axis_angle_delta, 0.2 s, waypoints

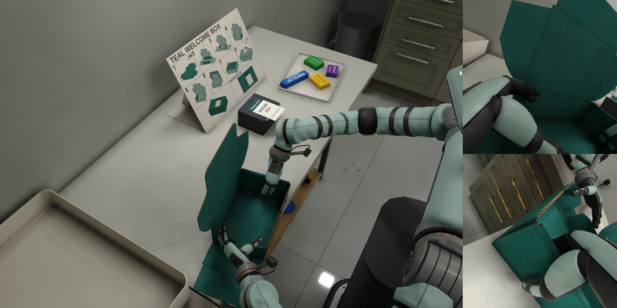R 510 17 868, 23 0 -97, -17 98 -4, 23, tips 13 24 104, 18 61 105, 3 59 105. L 488 221 915, 20 -93 -29, -98 -18 -11, 81, tips 14 11 103, 18 -89 104, 5 -90 106. Base. Camera 215 733 1860, 35 -58 -73, -86 -51 0

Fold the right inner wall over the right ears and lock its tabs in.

right position: 0.1 0.0 -0.1; rotation: -0.51 0.83 -0.22 0.1; gripper: 0.8; thumb: 0.0 0.5 -0.1; index: 0.0 -0.4 0.0; middle: 0.0 -0.3 0.0
left position: 0.1 0.0 -0.4; rotation: -0.50 0.86 -0.08 1.1; thumb: -0.1 0.0 0.0; index: 0.0 0.0 0.0; middle: -0.5 0.0 -0.1
base: 0.0 0.0 0.0
